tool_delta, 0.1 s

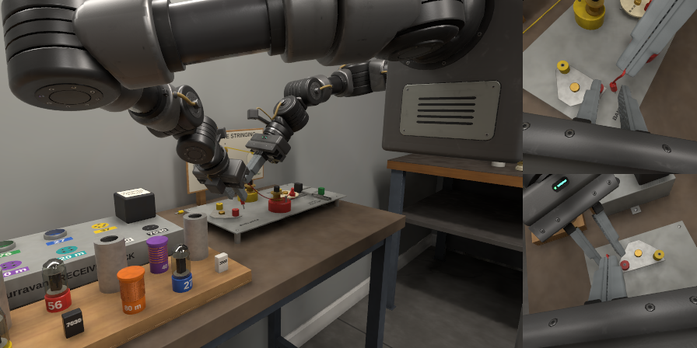R -38 173 778, -56 71 -43, -61 0 79, 0. L -60 212 758, 30 71 64, 90 0 -43, 25. Base. Camera 309, 0 21 98, 100 0 0

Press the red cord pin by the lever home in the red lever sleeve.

R500500500 L500501504 B500500500
